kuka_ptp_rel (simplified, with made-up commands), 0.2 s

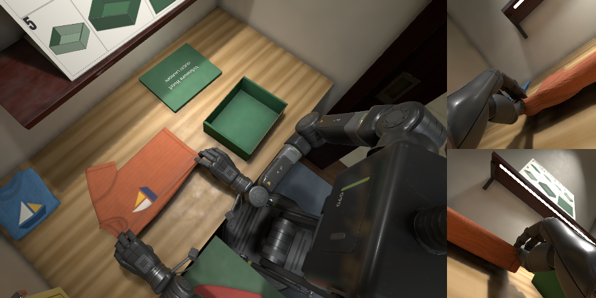R joints 24 19 -80 98 -71 -88 96, 441 -48 56, 85 -16 -50, 49 -10 86, 0, tips 16 52 119, 24 60 125, 3 58 125, -13 53 122, -28 56 109. L joints -4 25 -4 104 38 -14 -14, 511 262 51, 69 -15 -71, -69 15 -71, 0, tips 10 -50 119, 21 -58 125, 5 -62 126, -12 -55 122, -27 -56 109. Torso joints 322. Base. Camera 296 172 857, 11 -34 -93, -89 -45 6

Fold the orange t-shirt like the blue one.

R: PTP_REL {A1 -0.15, A2 -0.30, A3 -0.05, A4 -0.30, A5 -0.37, A6 -0.50, A7 -0.32}
L: PTP_REL {A1 -0.12, A2 0.21, A3 -0.02, A4 -0.02, A5 0.14, A6 0.17, A7 0.04}
